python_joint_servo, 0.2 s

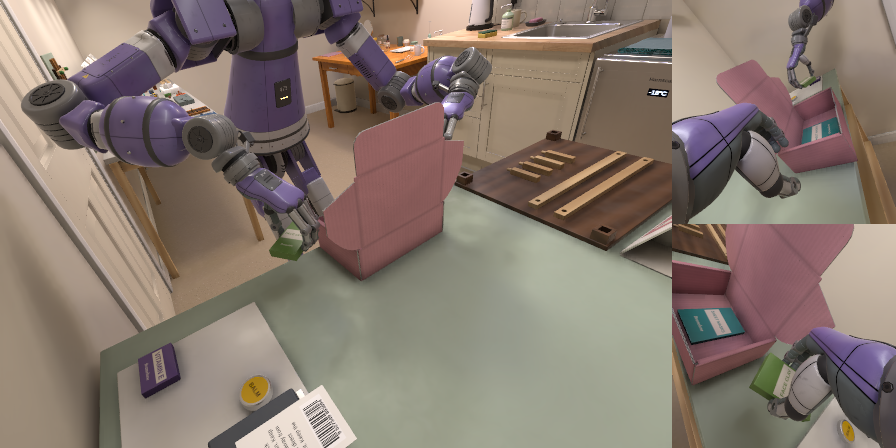R joints 41 74 -40 121 55 -46 21, 429 -267 902, 0 0 -100, 90 43 0, 49, tips 16 19 124, 21 84 126, 4 84 125, -12 85 122. L joints 38 28 -6 101 80 -83 -56, 460 137 922, 9 -33 -94, -25 91 -34, 46, tips 15 -16 124, 21 -77 125, 4 -77 125, -13 -78 121. Torso joints 470. Base. Camera 906 -501 1261, -68 48 -56, 64 75 -14
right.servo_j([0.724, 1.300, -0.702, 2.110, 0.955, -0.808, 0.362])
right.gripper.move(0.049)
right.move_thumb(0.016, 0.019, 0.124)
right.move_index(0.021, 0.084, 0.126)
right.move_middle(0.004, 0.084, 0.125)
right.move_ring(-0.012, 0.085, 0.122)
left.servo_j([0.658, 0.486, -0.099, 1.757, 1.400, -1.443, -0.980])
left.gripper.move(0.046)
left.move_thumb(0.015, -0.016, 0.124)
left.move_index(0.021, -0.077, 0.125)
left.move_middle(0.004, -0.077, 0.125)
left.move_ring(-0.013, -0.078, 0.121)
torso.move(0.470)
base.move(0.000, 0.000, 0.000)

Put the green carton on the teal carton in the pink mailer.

right.servo_j([0.816, 1.231, -0.772, 2.098, 1.092, -0.832, 0.110])
right.gripper.move(0.034)
right.move_thumb(0.016, 0.047, 0.117)
right.move_index(0.020, 0.071, 0.125)
right.move_middle(0.004, 0.069, 0.123)
right.move_ring(-0.012, 0.083, 0.122)
left.servo_j([0.657, 0.485, -0.099, 1.755, 1.400, -1.442, -0.982])
left.move_thumb(0.015, -0.017, 0.125)
left.move_middle(0.004, -0.078, 0.125)
